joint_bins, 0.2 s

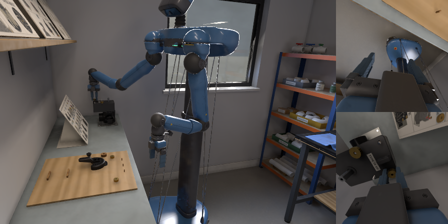R joints 63 46 61 0 -107 -129, 355 -752 1064, 0 0 -100, 91 -41 0, 23. L joints 5 -20 131 0 -111 -5, 300 234 954, 0 0 -100, 0 -100 0, 94. Torso joints 789. Base. Camera 818 1114 1541, -52 -80 -30, -84 54 4

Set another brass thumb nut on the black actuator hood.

128 128 127 128 129 128 0 128 128 128 128 128 128 255 128 128 128 128
